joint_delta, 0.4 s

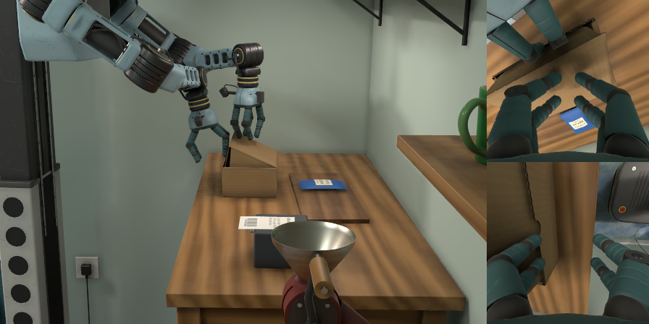R joints 54 -4 -93 76 -138 80 84, 395 109 87, 23 0 -97, -97 -3 -23, 64, tips 18 -41 131, 19 40 131, -19 40 131, -19 -41 131. L joints 44 20 -52 83 -135 99 109, 501 111 149, 1 1 -100, 44 90 1, 16, tips 19 17 131, 19 -15 131, -19 -17 131, -19 17 131. Torso joints 895. Base. Camera 654 -1688 524, -9 97 -25, 100 9 0

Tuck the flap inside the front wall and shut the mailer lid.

R498513492553485521535519t500491500i500511500m500510500r500491500 L487504495507496491504504t500499500i500496501m500500500r500501501 B500500500
